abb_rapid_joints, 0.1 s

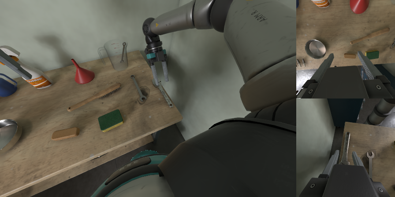R joints 98 34 -123 71 -58 98 26, 370 -226 69, -57 -4 -82, -5 100 -1, 43. L joints 108 57 -90 96 -79 104 -140, 409 260 235, 0 0 -100, 0 -100 0, 80. Torso joints 276. Camera 75 -28 433, 51 -21 -83, -39 -92 0
T_ROB_R: MoveAbsJ [98.0,34.2,-123.0,71.0,-57.8,97.5,26.5], vmax, fine, tool0;
T_ROB_R: g_MoveTo 43.4;
T_ROB_L: MoveAbsJ [107.6,57.0,-89.8,96.1,-78.7,103.7,-139.6], vmax, fine, tool0;
T_ROB_L: g_MoveTo 80.0;
Set_torso [276.4];

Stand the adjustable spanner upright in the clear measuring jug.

T_ROB_R: MoveAbsJ [94.3,34.4,-123.0,69.1,-57.9,94.4,26.6], vmax, fine, tool0;
